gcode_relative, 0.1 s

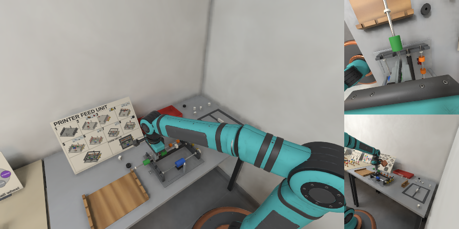R 555 15 110, 0 1 -100, 96 -28 0, 5. Camera 143 375 793, 51 -61 -61, -78 -63 -1

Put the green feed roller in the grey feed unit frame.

G91 G1 X-11.3 Y-22.6 Z-4.5 A0.0 B0.0 C0.0 S0.0
